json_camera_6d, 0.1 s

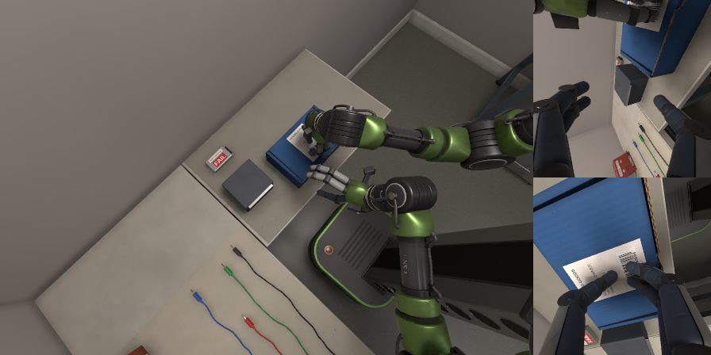R 144 -105 818, 3 28 96, 53 81 -25, 12, tips 0 -15 145, 12 14 147, -12 14 147. L 138 16 706, -78 -25 57, 37 55 75, 89, tips 0 54 146, 12 -53 147, -12 -52 147. Base. Camera 847, -3 -28 -96
{"right": {"position": [0.144, -0.105, 0.818], "rotation": [0.847, -0.516, 0.127, 0.531, 0.809, -0.252], "gripper": 0.012, "thumb": [0.000, -0.015, 0.145], "index": [0.012, 0.014, 0.147], "middle": [-0.012, 0.014, 0.147]}, "left": {"position": [0.138, 0.016, 0.706], "rotation": [0.502, -0.798, 0.333, 0.370, 0.546, 0.751], "gripper": 0.089, "thumb": [0.000, 0.054, 0.146], "index": [0.012, -0.053, 0.147], "middle": [-0.012, -0.052, 0.147]}, "base": [0.000, 0.000, 0.000]}

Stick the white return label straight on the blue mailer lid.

{"right": {"position": [0.146, -0.103, 0.822], "rotation": [0.846, -0.517, 0.126, 0.532, 0.807, -0.258], "gripper": 0.013, "thumb": [0.000, -0.016, 0.146], "index": [0.012, 0.014, 0.146], "middle": [-0.012, 0.014, 0.146]}, "left": {"position": [0.138, 0.016, 0.706], "rotation": [0.501, -0.798, 0.334, 0.370, 0.547, 0.751], "gripper": 0.090, "thumb": [0.000, 0.054, 0.146], "index": [0.012, -0.053, 0.147], "middle": [-0.012, -0.053, 0.147]}, "base": [0.000, 0.000, 0.000]}
